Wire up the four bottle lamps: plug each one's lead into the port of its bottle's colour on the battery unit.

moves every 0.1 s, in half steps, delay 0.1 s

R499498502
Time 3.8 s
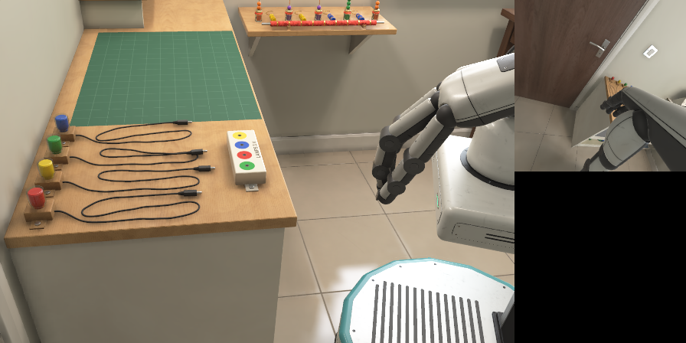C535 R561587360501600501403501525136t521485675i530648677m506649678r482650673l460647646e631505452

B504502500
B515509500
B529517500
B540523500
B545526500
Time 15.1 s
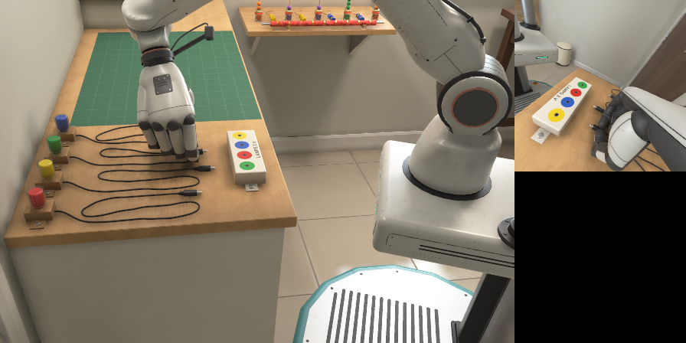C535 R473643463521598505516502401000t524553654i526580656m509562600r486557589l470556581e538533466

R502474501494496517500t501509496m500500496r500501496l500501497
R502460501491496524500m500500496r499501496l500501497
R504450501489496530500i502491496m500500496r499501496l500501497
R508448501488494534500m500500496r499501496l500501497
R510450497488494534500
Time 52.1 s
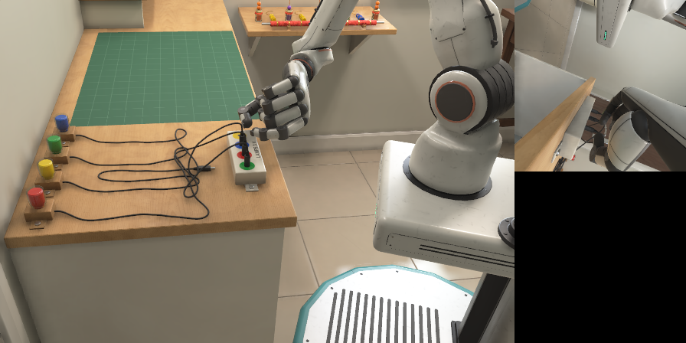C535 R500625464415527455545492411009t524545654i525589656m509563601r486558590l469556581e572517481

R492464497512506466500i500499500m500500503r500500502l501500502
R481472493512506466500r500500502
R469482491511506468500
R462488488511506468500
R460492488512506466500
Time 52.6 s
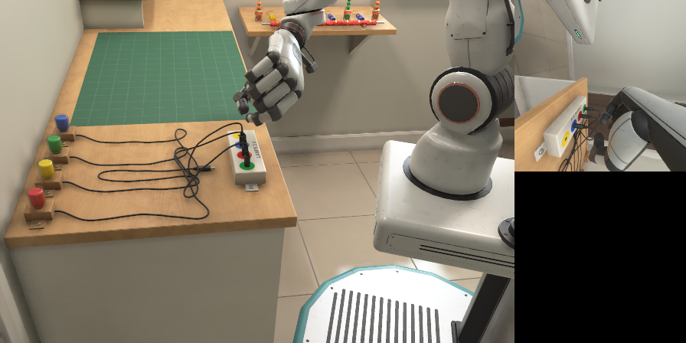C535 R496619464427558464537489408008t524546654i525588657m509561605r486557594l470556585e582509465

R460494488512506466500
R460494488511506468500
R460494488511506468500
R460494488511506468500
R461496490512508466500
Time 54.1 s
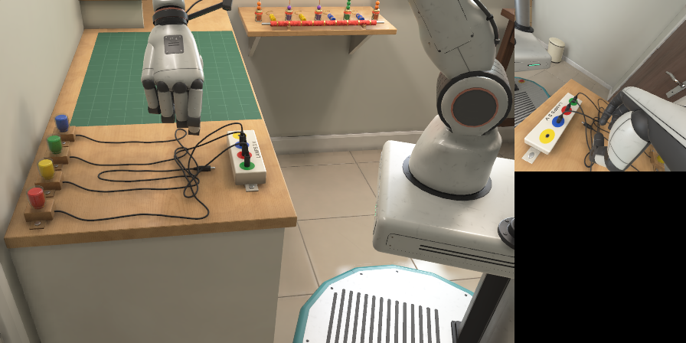C535 R474624458510599500513499401008t524546654i525588657m509561605r486557594l470556585e550522463

R500544487506502489500
R503538480504500495500
R506532472
R505526468
R506524470
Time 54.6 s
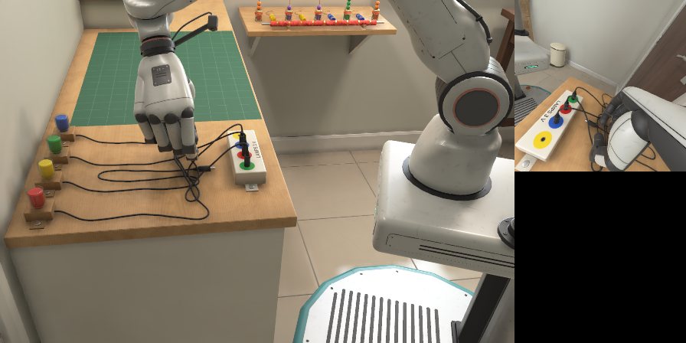C535 R474636454521598504511502401008t524546654i525588657m509561605r486557594l470556585e543528462

R504516478
R503510486
hold
hold
hold
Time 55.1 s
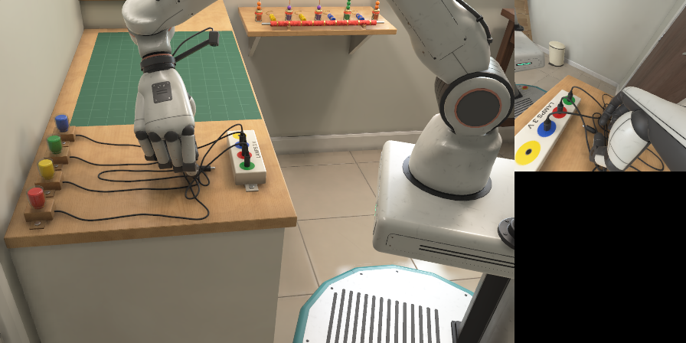C535 R475640449521598504511502401008t524546654i525588657m509561605r486557594l470556585e542528460

hold
hold
hold
hold
R504498501
hold
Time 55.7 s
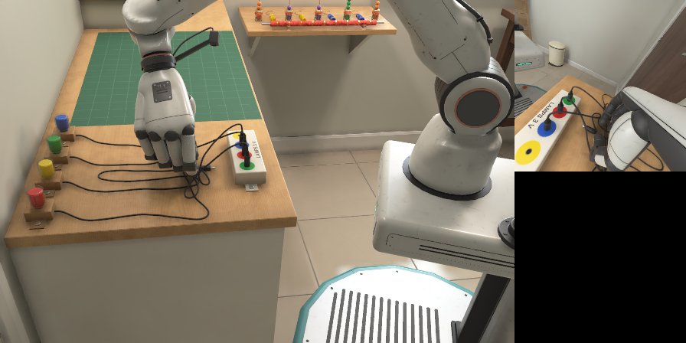C535 R475640449520598504511502401008t524546654i525588657m509561605r486557594l470556585e542528460

hold
hold
R501488498500502500500
R501476496
R509468499498502499500
R516470502
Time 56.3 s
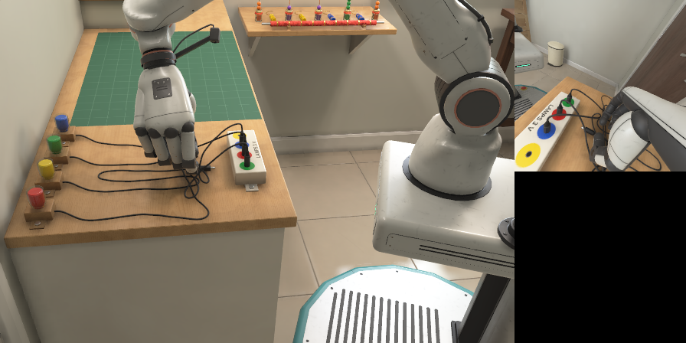C535 R475638448520598504510502401008t524546654i525588657m509561605r486557594l470556585e543527459

R521492505
R523516508
R516524508501500498500
R509518505
R506510502
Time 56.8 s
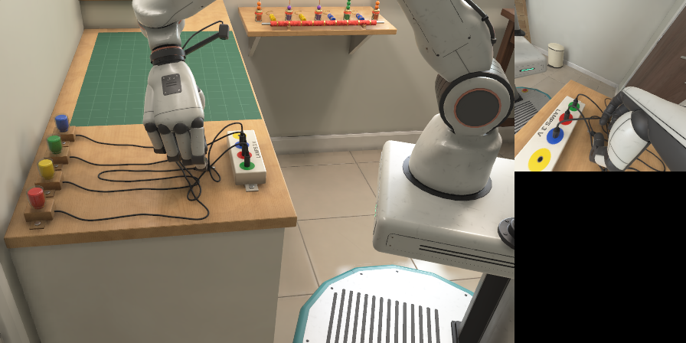C535 R479637449521598503509501400008t524546654i525588657m509561605r486557594l470556585e546525460

hold
hold
hold
hold
R487500500499490502500
R473504497499482502500
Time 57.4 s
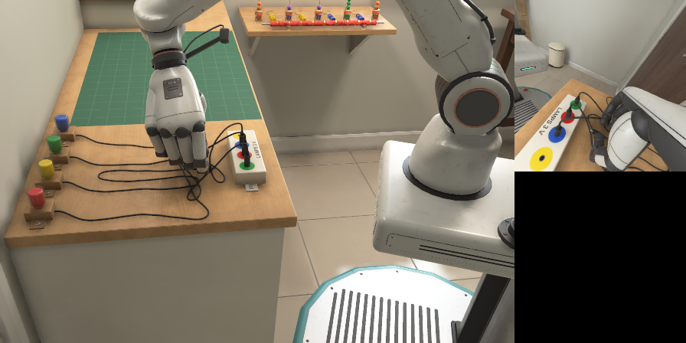C535 R480639450521598503510501400008t524546654i525588657m509561605r486557594l470556585e546525460

R474512495502480501500
R482518496502482501500
R496516499499492502500
R509510503499506502500
R517504506500518500500
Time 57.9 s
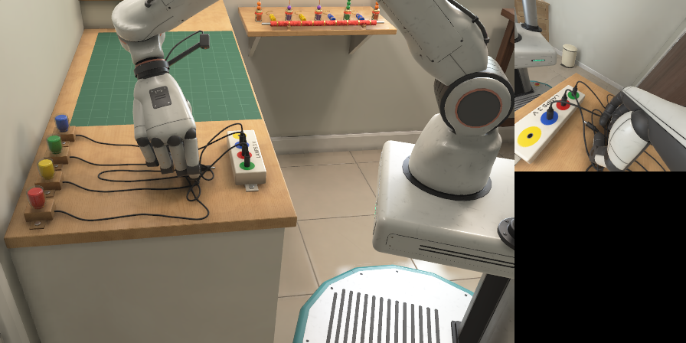C535 R474642449520598506524502403008t524546654i525588657m509561605r486557594l470556585e539531459

R518504504500522500500
R514504503499516502500
R510504501499508502500
hold
Rt501500501
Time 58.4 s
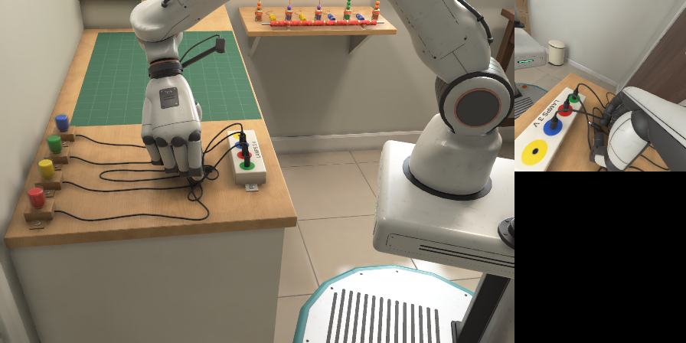C535 R477644449520598503510501400008t524546654i525588656m509561605r486557594l470556585e543527460

hold
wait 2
R508502501t500505500i500496501
R513500500
Ri500495501
R506500502t500503500i501495500
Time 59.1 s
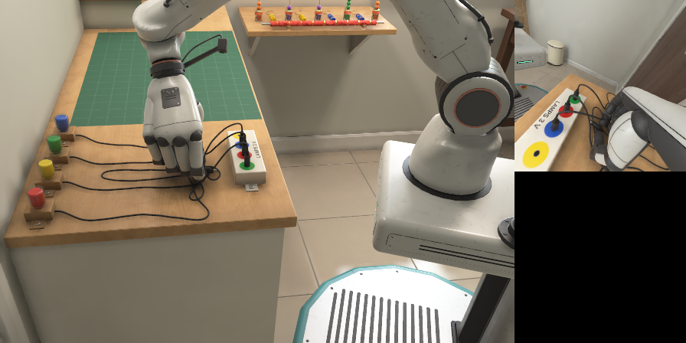C535 R478643449520598503509501400003t524549655i525585657m509561605r486557594l470556585e544527460

Ri501495500
R504502501t500503500i501494500
R504504501t500504500i500500499
hold
Rt500501499i500497499
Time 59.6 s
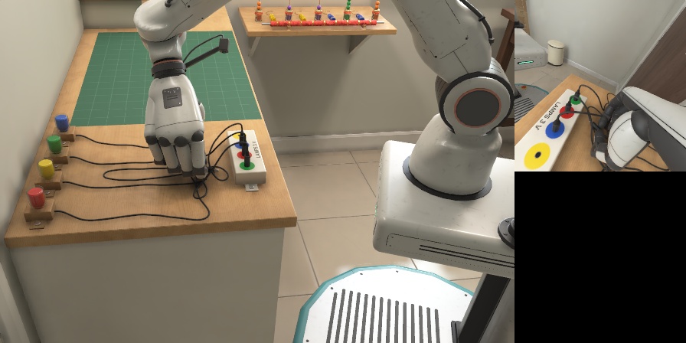C535 R479643449520598503510501400000t524553655i526581657m509561605r486557594l470556585e544527460

Rt501502498i501494499m500500497r500500497l500500498
Rm500500496r500500496l500500496
Rm500500495r500500496
Rt500503499m500500496r500500496l500501497
R497500501i500496498m500500496r500501496l501501497
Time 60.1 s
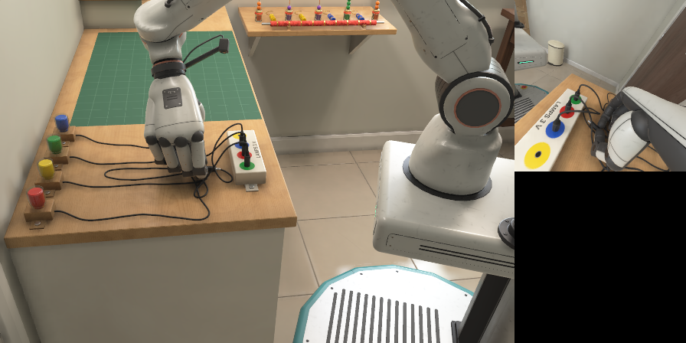C535 R479644449520598503510501400000t525553654i527579656m509562602r486557590l470556581e544527460

R491496501499498504500t500504498i500495498m500500496l501501497
R482484502495498513500t501505498m500500496r499501497l500501497
R476470502494496523500t501506498i501495498m500501496r499501497l500501497
R482450502491494531500t501506498i501495498m500501496r499501497l500501497
R493438502488492534500t500503499i500497499m500501496r500501496l500501497
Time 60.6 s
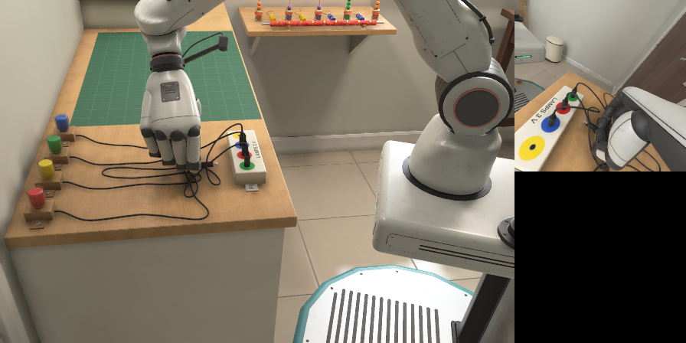C535 R474641450511599501511500401000t525556653i527576655m509562595r486558585l469558577e546525461

R500434506487494536500t500504499i500496499m500501496l500501497
R505440510488494534500t500505498i501495498m500501497r500501497
R508448513488492534500m500501498r500502498
R510454519488492534500t501507497i501494497
R511460523488492534500i501493497m500500499l500500499
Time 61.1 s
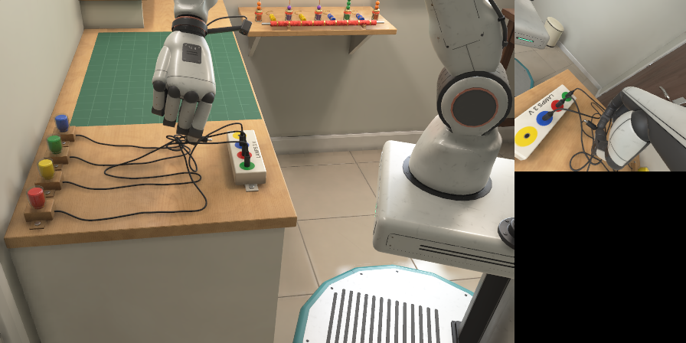C535 R472624451477597490519494402000t525556654i527575656m509564590r486560581l469559573e562515460

R514462526488492534500t501508496i501493496r499501499
R519472530488492534500i502492496
R526482535488494534500t501509496
R533492539489492532500
R538498543488492534500
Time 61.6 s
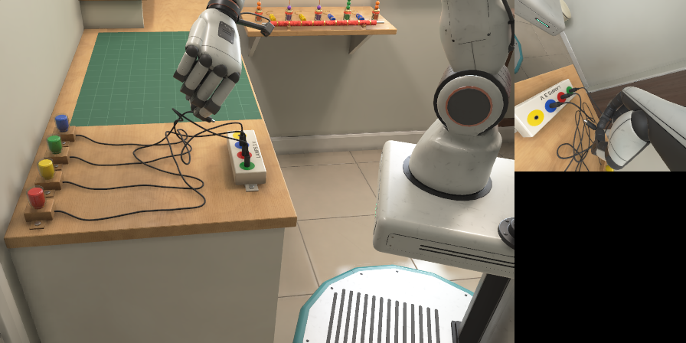C535 R475615458448582477528491404000t525556655i527575656m509564589r485561579l468559572e574510462

R538502543488492534500
R538502541489492532500
R542504532489492532500
R546508525488492534500
R550512520488492534500
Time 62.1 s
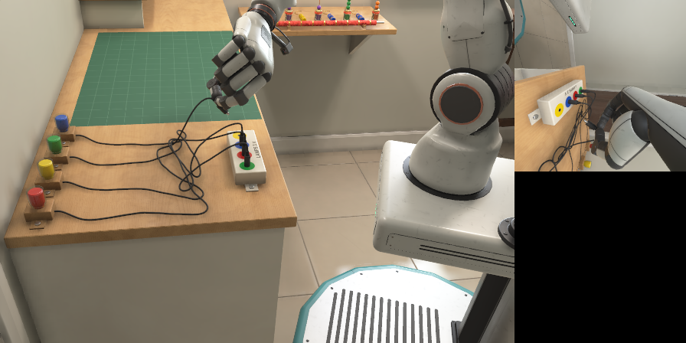C535 R484613468426557464538491408000t525556655i527575656m509564589r485561579l468559572e577511468

R550514516489492532500
R543516511489494532500
R531518507490494528500
R518518504493494521500
R506512500495496513500
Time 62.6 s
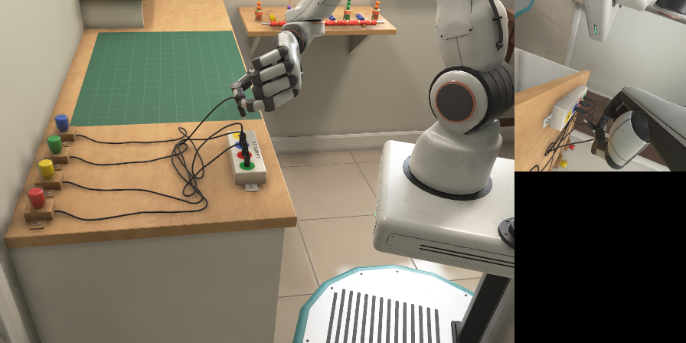C535 R495615472415527455545495411000t525556655i527575656m509564589r485561579l468559572e575515479

R503506499498498506500
hold
hold
hold
hold
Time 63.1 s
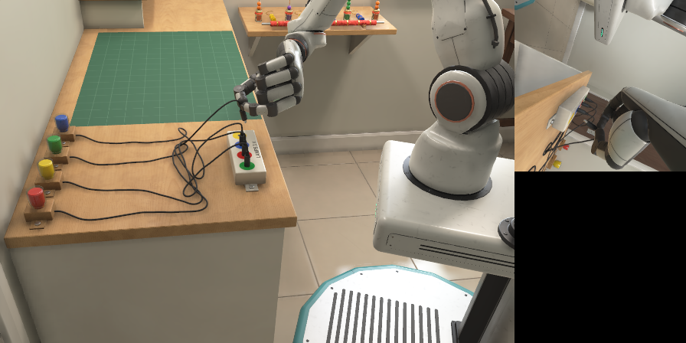C535 R496617472414521453547496412000t525556655i527575656m509564589r485561579l468559572e573517482

hold
hold
R501500498
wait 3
R501502498497498508500
R499508497495498513500
R499516497493500521500
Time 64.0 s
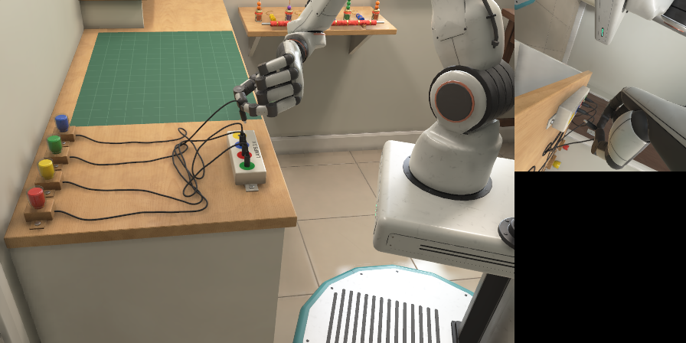C535 R496617472414519453548496412000t525556655i527575656m509564589r485561579l468559572e572517483

R499520497491500526500
R501518498492500523500
R501512498495500515500
R501504498497500508500
hold
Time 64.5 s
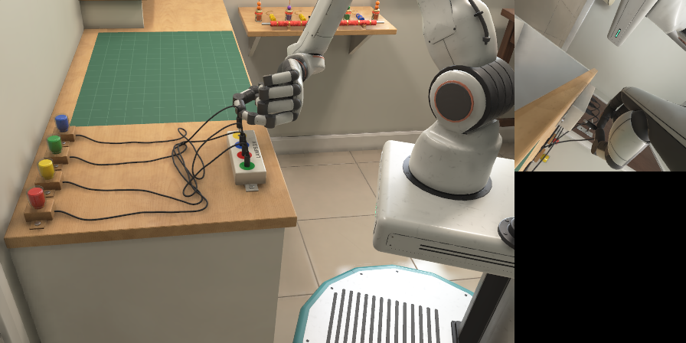C535 R495620471412499452548499412000t525556655i527575656m509564589r485561579l468559572e566525492

hold
hold
hold
R500508500
R500516500
R500516500
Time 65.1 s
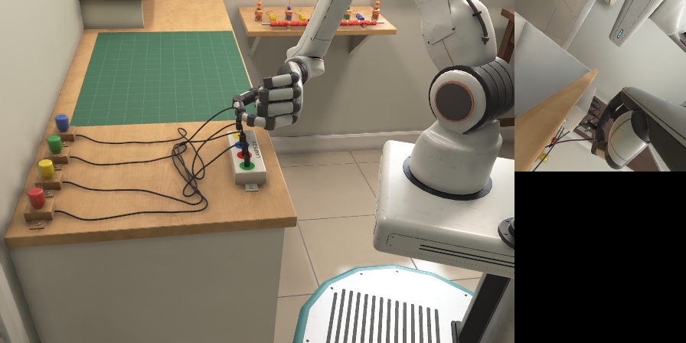C535 R495622471412498452548499412000t525556655i527575656m509564589r485561579l468559572e565526493

R503512499
hold
Rt503509495
R500502500500498500500
hold
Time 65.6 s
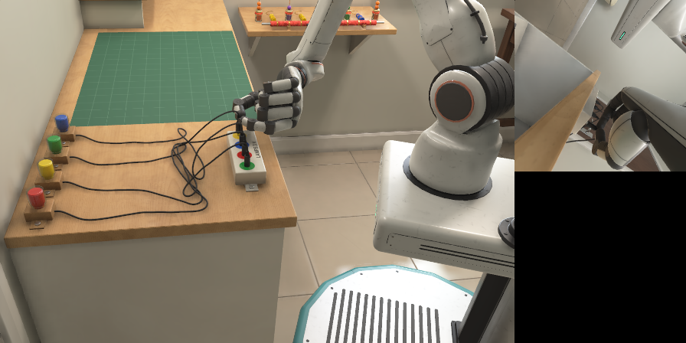C535 R495624471412498452548499412000t524556655i527575657m509564589r485561579l468559572e564527494

R501502498500500500500
hold
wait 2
R501498498
R502496501
R502496501
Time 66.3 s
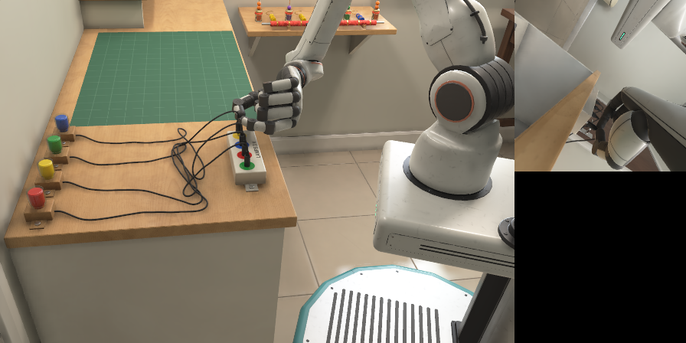C535 R495624471413498451549500413000t524556655i527575657m509564589r485561579l468559572e564527494

R503496503
R503500503
R502504501
R501506498
R501506498
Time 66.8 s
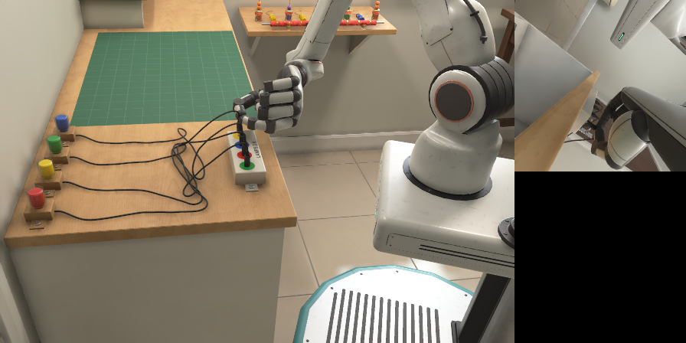C535 R495623472413498451549500413000t525556655i527575657m509564589r485561579l468559572e564528494

hold
hold
hold
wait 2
R502504501t504513492i502488493l501500500
R502506501t504515492i502487492
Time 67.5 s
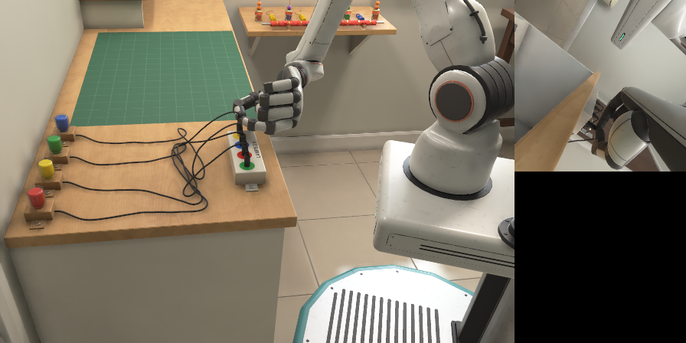C535 R495624472413498451549500413000t525556655i527575657m509564589r485561579l468559572e564528494

R500508500i501486492
R500508500i499485490
R499512502t501515492i496486491
R501512503
R502512501
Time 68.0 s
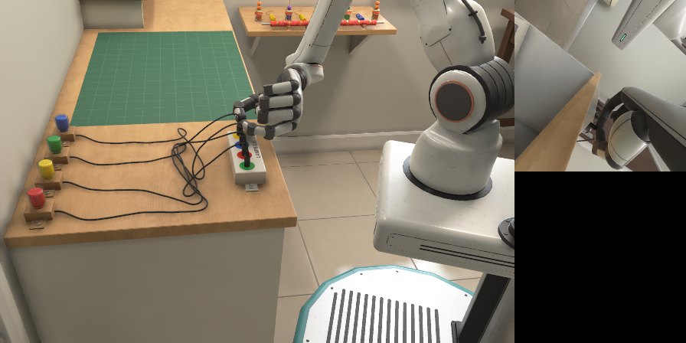C535 R495626472413498451549499413000t524557655i531575657m509564589r485561579l468559572e563529495

R499516502
R500500500500500500500
R499500502
hold
hold
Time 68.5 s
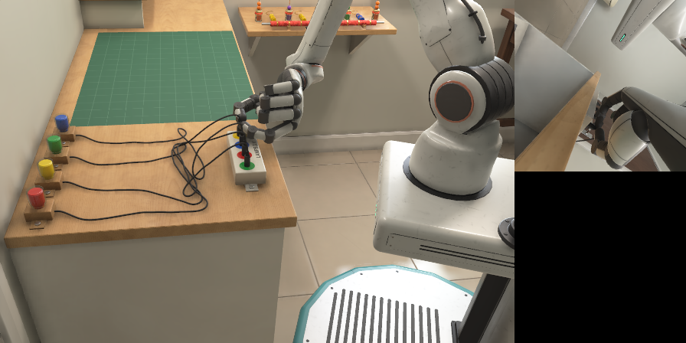C535 R496625471413497451549499413000t525556655i534575658m509564589r485561579l468559572e563529495

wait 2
R499500504503500499500t501516492
Rt500512493i495488491m500500502r500499501l501499501
R499498502t500499498i493502496m500499508r501496504l501499502
Rt500488499i494513498m500498512r500497511l502496508
R502494501t500485501i498517501m500499512r500498512l501498507
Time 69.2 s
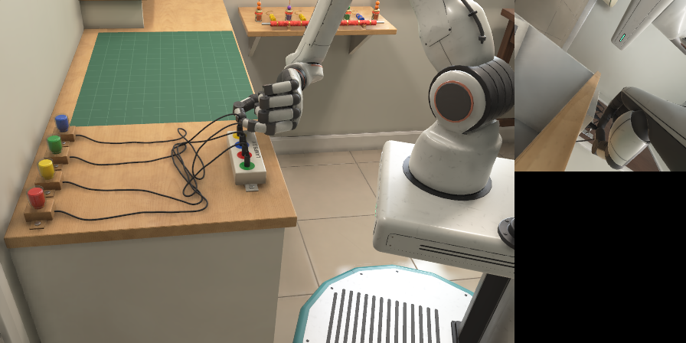C535 R495625472413498451549499413000t525556654i527576655m509563594r486558582l469558574e563529495

R502494501t499486501
R506494502t500494501i499506501m500499504r500500503l500500502
R511492504t500498500m499500503r500500502l500500502
R518486509l500500502
R524476511l501500503
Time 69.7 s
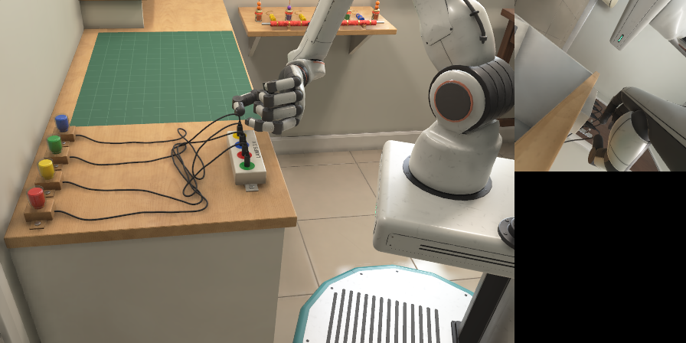C535 R497623473413498451549500413014t524541655i525592657m509562605r486557593l469556581e565527495

R528460512
R526446511
R523438512l500500501
R519438511
R516450508
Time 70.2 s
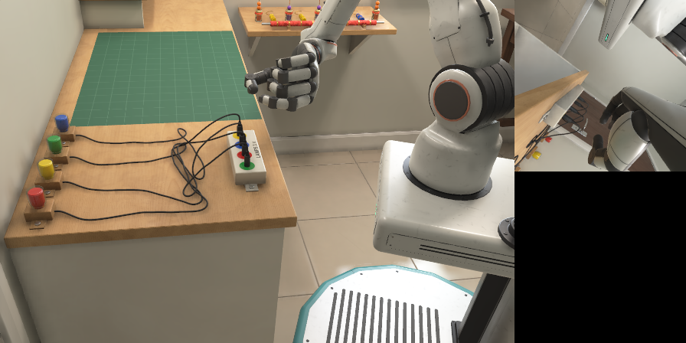C535 R503610477413499451549500413014t524541655i525592657m508562605r486557594l470556584e573520489

R509468503
R504484501
hold
hold
hold
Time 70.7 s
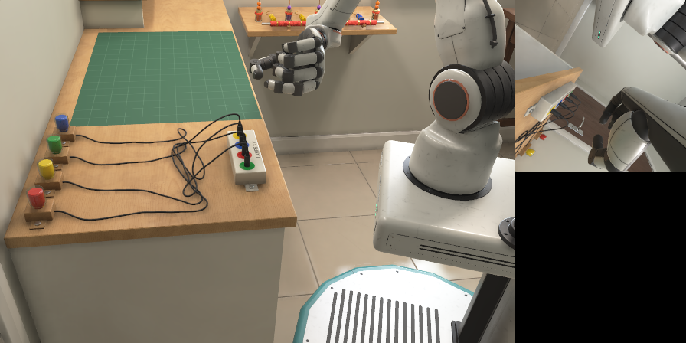C535 R505604477413499451549500413014t524541655i525592657m508562605r486557594l469556584e577517485

hold
hold
hold
hold
hold
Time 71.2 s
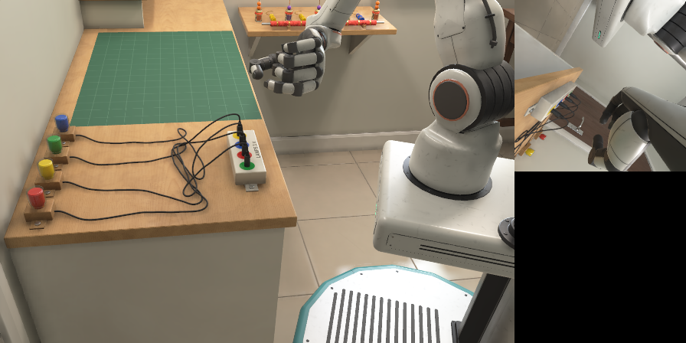C535 R505604477413498451549500413014t524541655i525592657m508562605r486557594l469556584e577517485

hold
hold
hold
